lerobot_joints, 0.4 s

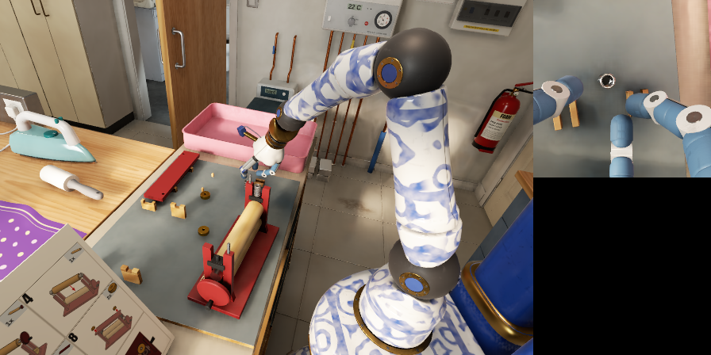R joints 41 18 -20 116 24 22 63, 336 -424 89, 27 -35 -89, -79 -61 0, 27, tips 0 -42 146, 10 6 146, -10 6 146. Torso joints 518. Base. Camera 390 320 621, -9 -80 -60, -100 6 8
{"j1.pos": 41.2, "j2.pos": 17.9, "j3.pos": -19.9, "j4.pos": 116.2, "j5.pos": 24.4, "j6.pos": 22.2, "j7.pos": 62.7, "grip.pos": 19, "thumb_x.pos": 0.0, "thumb_y.pos": -41.5, "thumb_z.pos": 146.4, "index_x.pos": 10.1, "index_y.pos": 6.3, "index_z.pos": 146.4, "middle_x.pos": -10.2, "middle_y.pos": 5.6, "middle_z.pos": 146.3, "t1.pos": 517.6, "forward.pos": 0.0, "left.pos": 0.0, "turn_left.pos": 0.0}

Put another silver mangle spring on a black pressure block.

{"j1.pos": 43.5, "j2.pos": 20.7, "j3.pos": -17.3, "j4.pos": 115.9, "j5.pos": 27.3, "j6.pos": 19.6, "j7.pos": 59.9, "grip.pos": 19, "thumb_x.pos": 0.0, "thumb_y.pos": -41.6, "thumb_z.pos": 146.4, "index_x.pos": 10.1, "index_y.pos": 6.4, "index_z.pos": 146.4, "middle_x.pos": -10.4, "middle_y.pos": 5.6, "middle_z.pos": 146.3, "t1.pos": 517.6, "forward.pos": 0.0, "left.pos": 0.0, "turn_left.pos": 0.0}
